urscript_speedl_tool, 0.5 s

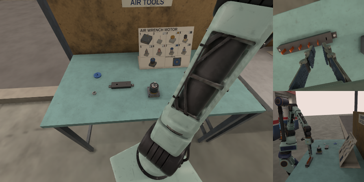R 322 546 437, -1 100 6, -100 0 -7, 24. Camera 624, 0 78 63, 100 0 0

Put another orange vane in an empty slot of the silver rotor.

speedl(in_tool([0.001, -0.001, 0.030, 0.00, 0.00, 0.00]), a=5)
rq_move(211)
